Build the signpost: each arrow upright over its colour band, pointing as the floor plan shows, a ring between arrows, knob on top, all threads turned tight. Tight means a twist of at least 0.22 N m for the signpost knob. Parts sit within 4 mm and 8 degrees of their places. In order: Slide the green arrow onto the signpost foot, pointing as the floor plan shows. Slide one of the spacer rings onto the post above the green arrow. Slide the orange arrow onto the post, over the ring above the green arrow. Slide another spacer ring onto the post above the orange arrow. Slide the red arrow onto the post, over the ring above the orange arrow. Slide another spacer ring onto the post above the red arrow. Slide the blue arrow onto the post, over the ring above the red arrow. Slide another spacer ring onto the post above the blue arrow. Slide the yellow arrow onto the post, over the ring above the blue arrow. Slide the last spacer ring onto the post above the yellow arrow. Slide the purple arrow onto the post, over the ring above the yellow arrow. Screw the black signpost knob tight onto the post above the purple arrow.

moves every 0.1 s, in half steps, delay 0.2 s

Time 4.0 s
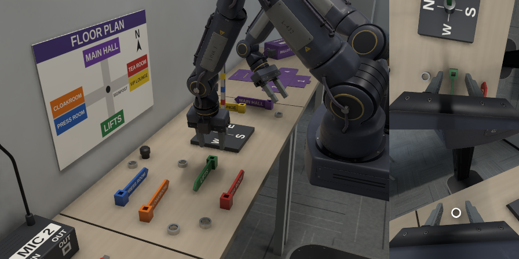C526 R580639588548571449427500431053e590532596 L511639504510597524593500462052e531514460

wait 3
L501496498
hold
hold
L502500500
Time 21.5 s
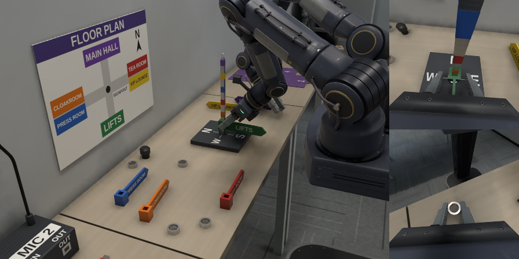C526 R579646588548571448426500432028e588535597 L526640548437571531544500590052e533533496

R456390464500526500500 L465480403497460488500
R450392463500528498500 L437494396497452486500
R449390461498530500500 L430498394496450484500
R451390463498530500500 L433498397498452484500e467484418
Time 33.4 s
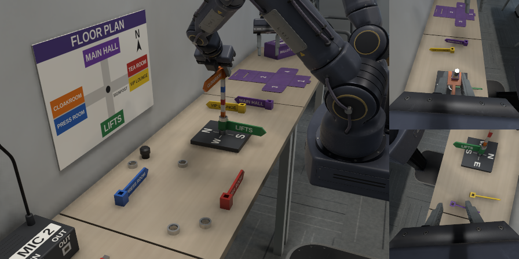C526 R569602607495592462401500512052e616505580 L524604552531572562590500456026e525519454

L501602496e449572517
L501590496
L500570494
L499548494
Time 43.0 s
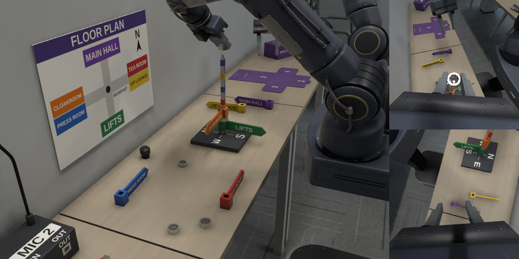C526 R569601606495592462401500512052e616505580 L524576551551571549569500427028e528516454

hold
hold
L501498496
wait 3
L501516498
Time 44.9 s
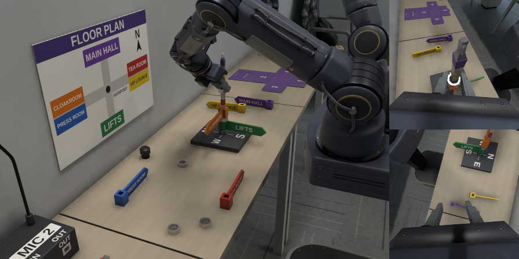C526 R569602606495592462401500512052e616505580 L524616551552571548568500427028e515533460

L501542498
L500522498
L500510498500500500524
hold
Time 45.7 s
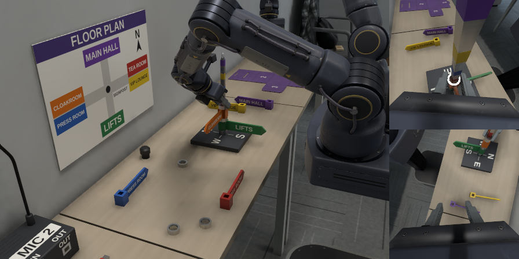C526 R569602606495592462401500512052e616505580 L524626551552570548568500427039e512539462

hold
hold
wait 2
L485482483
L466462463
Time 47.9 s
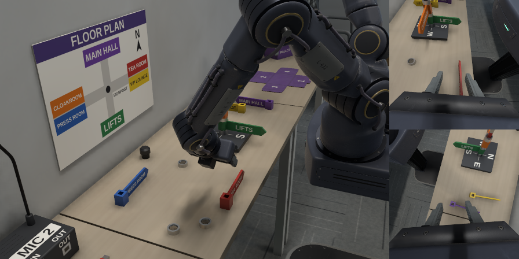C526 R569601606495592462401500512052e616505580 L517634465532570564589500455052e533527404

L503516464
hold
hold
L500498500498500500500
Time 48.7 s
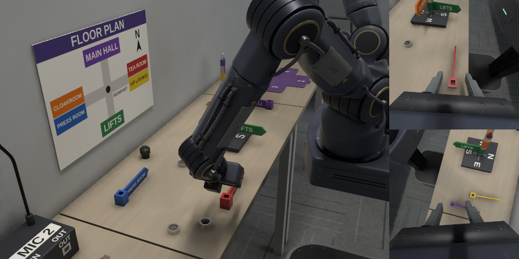C526 R569601606495592462401500512052e616505580 L518640456529571565591500459052e534530400

L502552500
L502552500
L502542500
L502524500
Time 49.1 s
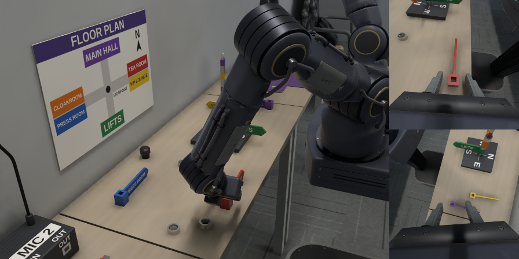C526 R569601606495592462401500512052e616505580 L518650457529571565591500459052e529538398

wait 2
L502498500500500500460
L502500500500500500460
L502500500500500500460
hold
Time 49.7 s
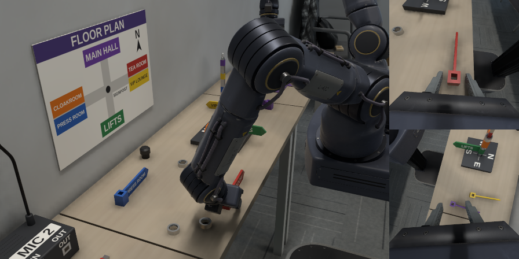C526 R569601606495592462401500512052e616505580 L518653456529571565591500459052e528541398

hold
L500498500500500500460
hold
hold
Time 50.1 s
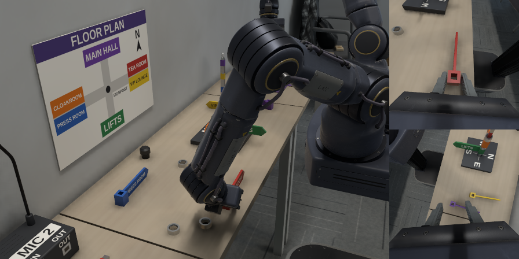C526 R569601606495592462401500512052e616505580 L518653456529571564591500459026e528541398

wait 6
L502498501
hold
L502498501
hold
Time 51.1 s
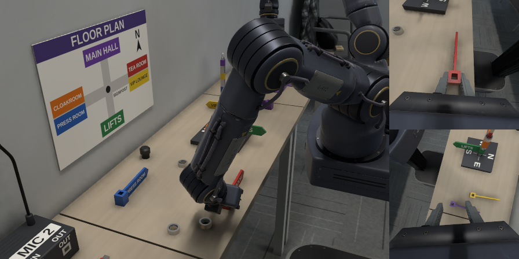C526 R569601606495592462401500512052e616505580 L518653457529571564591500459026e527541398

hold
L502472501
L503444503e526454506
L502416518e535434516
L504400534e540424527
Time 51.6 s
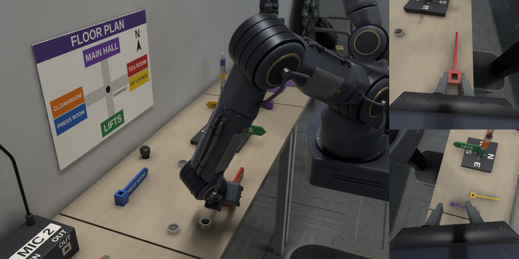C526 R568601606495592462401500512052e616505580 L518648457529571564591500459026e530536398

L505398552500502500500
L506402566
L508404572
L506402575
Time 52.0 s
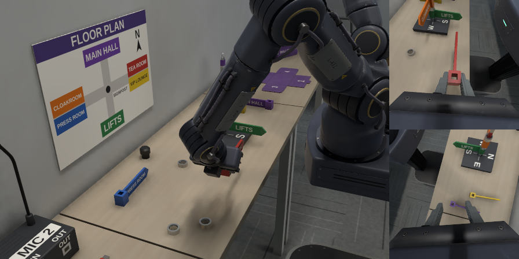C526 R569601606495592462401500512052e616505580 L519628467529571564591500459026e538521406

L506402573502502500500
L505404571
L505406571
L506406573
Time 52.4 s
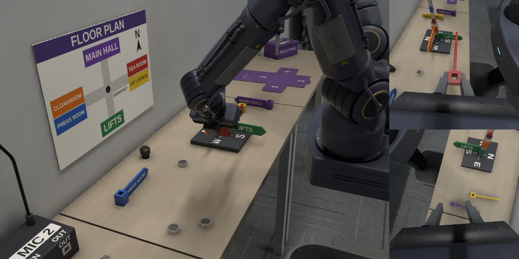C526 R569601606495592462401500512052e616505580 L519608482530571564591500458026e547509414

L507408577
L505412579
L505418585502502500500
L507426593
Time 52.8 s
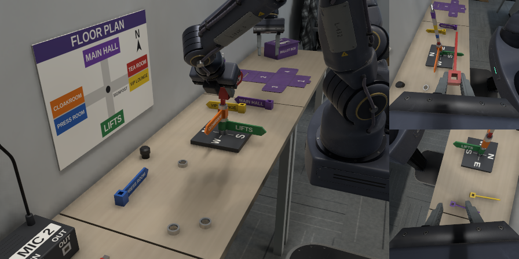C526 R569601606495592462401500512052e616505580 L520589498530571564591500458026e553504419

L509442601e468508522
L508454607e454514530
L507472612
L508488615500502502500
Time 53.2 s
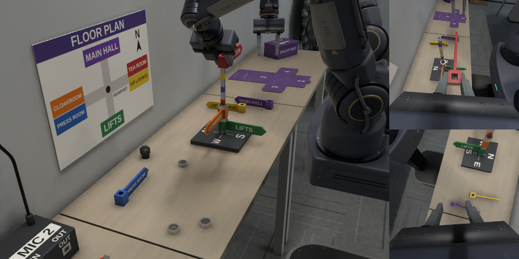C526 R569601606495592462401500512052e616505580 L522576519531571563590499457026e548505425

L508500614
L509504609
L507506587
L505504563
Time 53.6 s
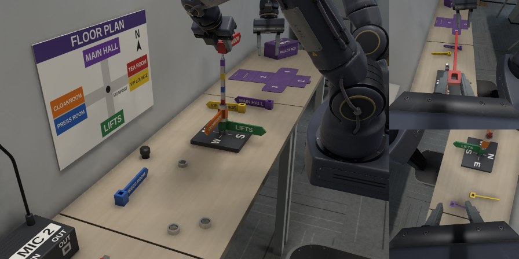C526 R569601607495592462401500512052e616505580 L523575543531571563590500456026e536509439

L502502532
L500500508502500500500
hold
hold
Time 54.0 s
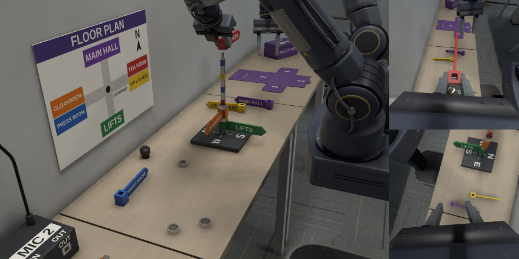C526 R569601607495592462401500512052e616505580 L524576552531571563590500456026e533511445

hold
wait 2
L501498496
hold
hold
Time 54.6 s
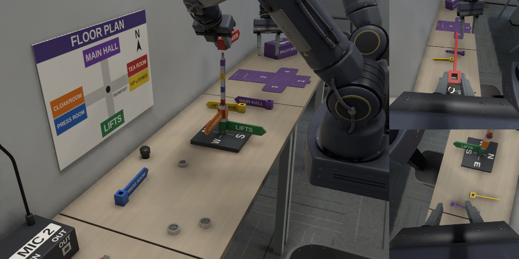C526 R569601606495592462401500512052e616505580 L524576552531571563590500456026e533511445

hold
L501518498
L499538496
L499550496
L501552496
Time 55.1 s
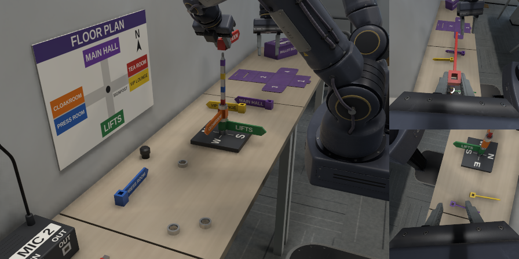C526 R569601606495592462401500512052e616505580 L524578552531571563590500456026e532512445

L501568498e467530508
L501582498e460540512
L502598500e455548517
L501606498e453554520
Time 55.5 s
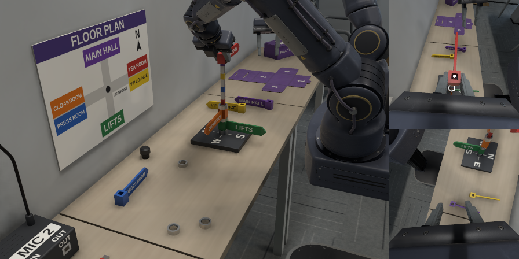C526 R569601606495592462401500512052e616505580 L523591551531571563590500456026e526518447

L501604498
L501600498
L501574498
L501550498
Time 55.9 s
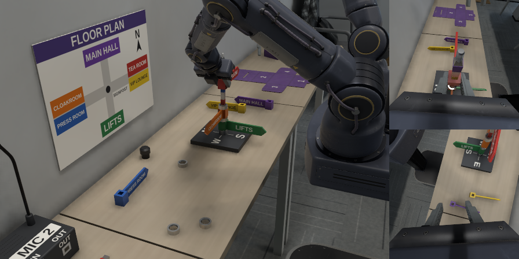C526 R569601606495592462401500512052e616505580 L523613551532571563590500456026e517529451

L501524498
L501510498500500500527
hold
hold
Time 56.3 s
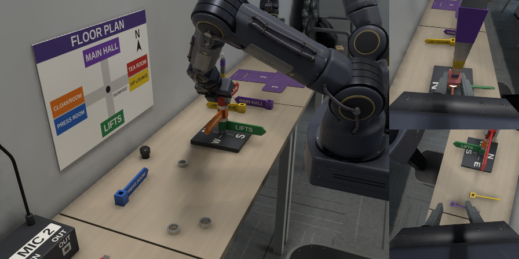C526 R569601606495592462401500512052e616505580 L523623551531571563590500456026e514534452

L502504500
hold
hold
hold
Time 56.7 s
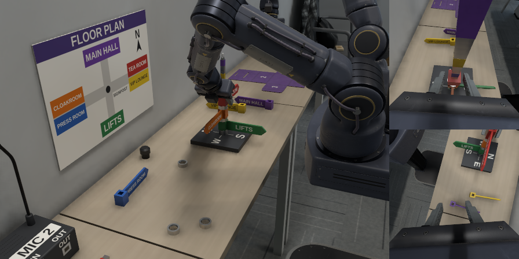C526 R569602606495592462401500512052e616505580 L523623552532571563590500456053e514534453

hold
L490480478
L478462454
L461448427500504500500
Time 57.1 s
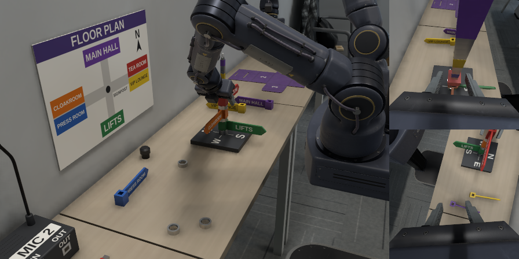C526 R569602607495592462401500512052e616505580 L523622550532571563590500456053e514533451

L449454412500508500500e516482424
L435490407500514500500e498512433
L430532410500522500500e478546454
L428556417500526500500e466564471
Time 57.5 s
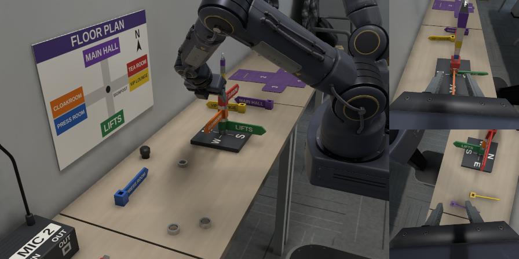C526 R569601606495592462401500512052e616505580 L513615534534571562587500451053e517530437

L428562419500526500500
L432568424500526500500
L439572431500526500500
L453564446498520500500
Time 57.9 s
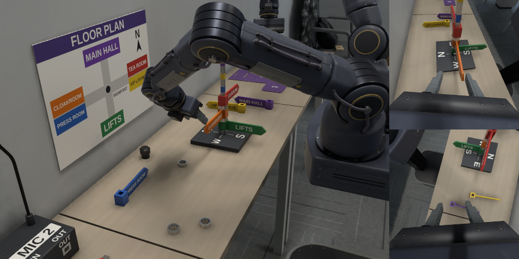C526 R569601606495592462401500512052e616505580 L497628517546571554576500435053e510544432

L467550461498514500500
L485526481500508500500
L496510493
hold
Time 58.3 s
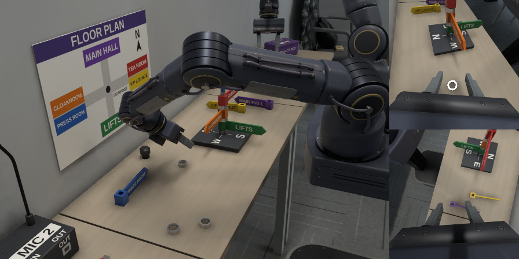C526 R569601606495592462401500512052e616505580 L490638508552570548568500427053e506554433

hold
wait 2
L500496502
hold
L502498501
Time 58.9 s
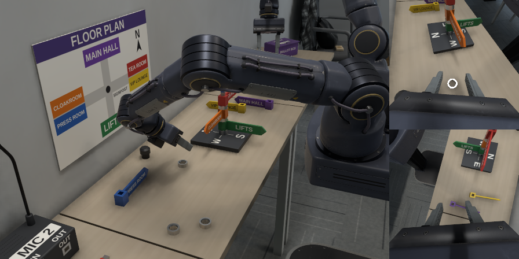C526 R569601606495592462401500512052e616505580 L489638508552571548568500427053e506554434

hold
hold
L502518500
L502538500
L502552500
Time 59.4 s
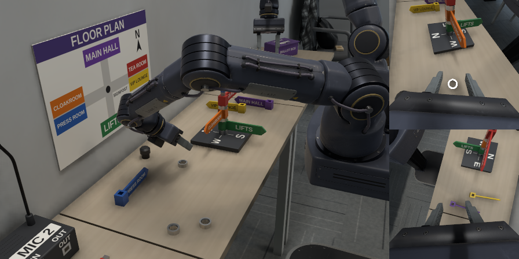C526 R569601606495592462401500512052e616505580 L490639509552571548568500427053e506555434

L500552498500500502500
L501550498e493538504
L501542498e493538504
L500524500
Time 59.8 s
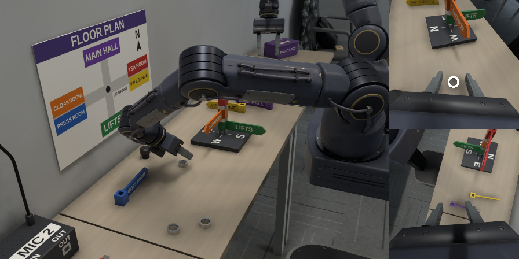C526 R569601606495592462401500512052e616505580 L490649509552571548568500427053e504562435

hold
L502498500
L502498500500500500460
L501500498500500500460
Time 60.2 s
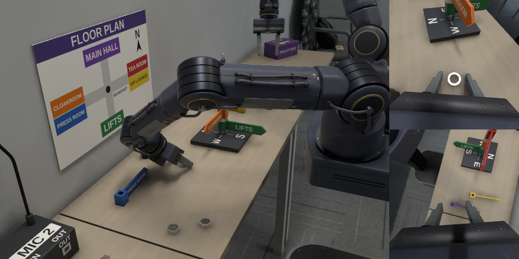C526 R569601606495592462401500512052e616505580 L490654509552571548568500427053e504565435

L502500500500500500460
hold
L502498500500500500460
L502498500500500500469
hold
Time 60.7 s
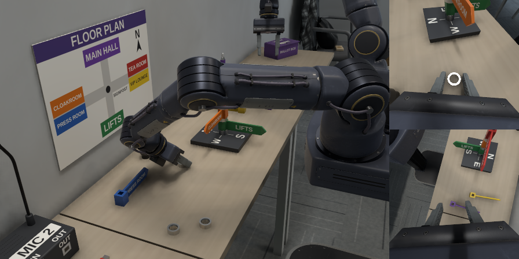C526 R569601606495592462401500512052e616505580 L490654509552571548568500427029e504565436

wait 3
L502470500
L502436501
L509404510
L519388518
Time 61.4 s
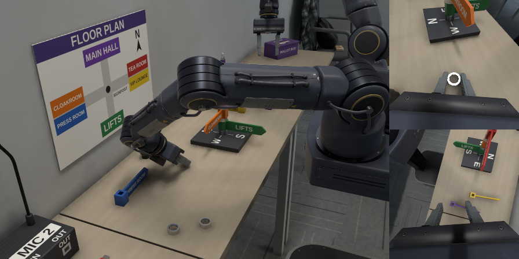C526 R569601606495592462401500512052e616505580 L490650509552571548568500427029e504561435

L526378531e524424498
L532380535e525430502
L534382539e527432508
L534384539e528436512
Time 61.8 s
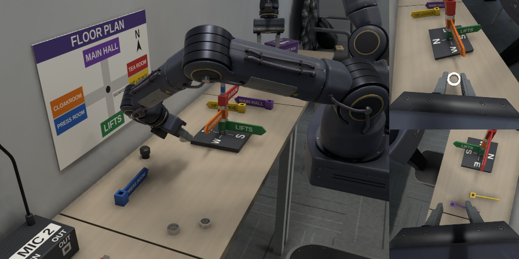C526 R569601606495592462401500512052e616505580 L493627514551571548568500427029e509544434

L535382541e530438513
L534384539e530446513
L538382544
L541388548
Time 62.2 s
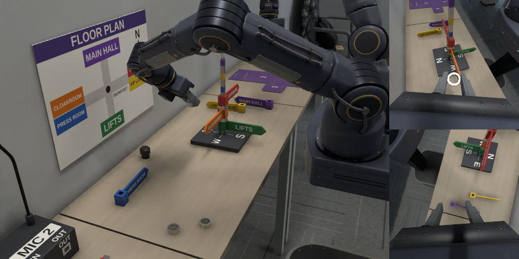C526 R569601606495592462401500512052e616505580 L500603522551571548568500427029e516531436

L547398556
L555412564
L565442579
L570474583
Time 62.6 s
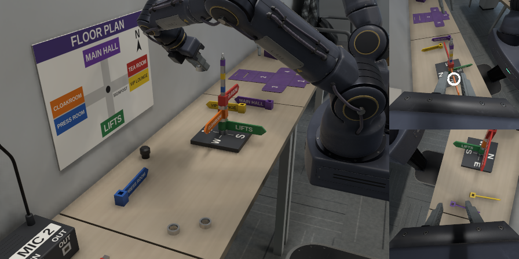C526 R569601606495592462401500512052e616505580 L509581533552571548568500427029e522522442

L564496575e499502544
L547504554
L523504527
L508500508
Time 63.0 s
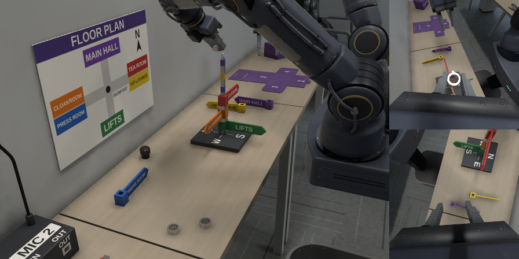C526 R569601607495592462401500512052e616505580 L522576549552571548568500427029e523521451

L501500498
hold
hold
hold
L501498496
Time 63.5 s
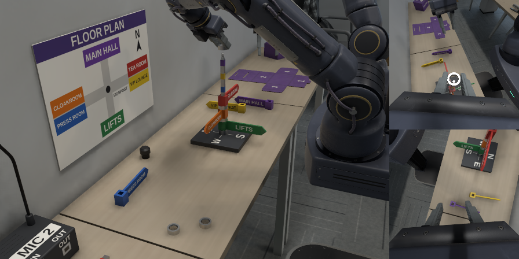C526 R569601606495592462401500512052e616505580 L524576551552571548568500427029e523521452

hold
L501500496
hold
hold
hold
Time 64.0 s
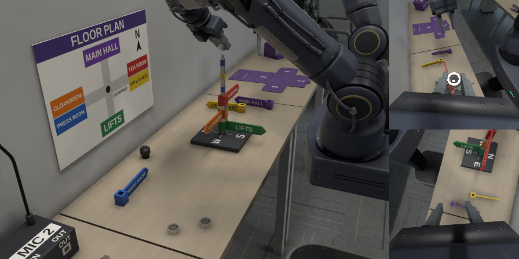C526 R569601606495592462401500512052e616505580 L524577551552571548568500427029e523521451

L501514498
L502532500
L502544500
L501544498
L501552498
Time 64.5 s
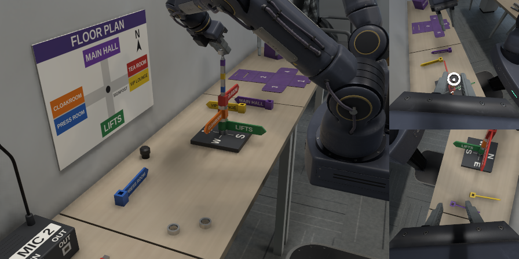C526 R569601606495592462401500512052e616505580 L524582551552571548568500427029e522522452

L501562498
L501578498
L501592498e469544510
L501590498e469548510
